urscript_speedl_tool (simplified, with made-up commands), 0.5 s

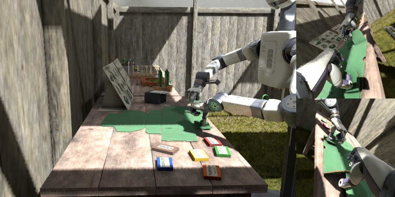R 262 372 1509, -17 94 -29, -48 -34 -81, 30, tips 16 16 107, 16 79 107, 6 43 74, -10 40 66, -21 39 60. L 254 398 1350, -18 90 39, 39 43 -82, 30, tips 17 -16 107, 16 -78 107, 6 -44 74, -10 -41 67, -21 -39 60. Base. Camera 428, 0 21 98, 100 0 0

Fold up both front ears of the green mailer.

right: speedl(in_tool([0.050, 0.075, 0.081, -0.17, -0.02, 0.00]), a=5)
right: rq_move(180)
right: set_thumb([0.000, 0.000, 0.000])
right: set_index([0.000, 0.000, 0.000])
right: set_middle([0.000, 0.000, 0.000])
right: set_ring([0.000, 0.000, 0.000])
right: set_little([0.000, 0.000, 0.000])
left: speedl(in_tool([0.001, 0.009, 0.021, 0.04, 0.01, -0.01]), a=5)
left: rq_move(177)
left: set_thumb([0.000, 0.000, 0.000])
left: set_index([0.000, 0.000, 0.000])
left: set_middle([0.000, 0.000, 0.000])
left: set_ring([0.000, 0.000, 0.000])
left: set_little([0.000, 0.000, 0.000])
set_base([0.000, 0.000, 0.000])
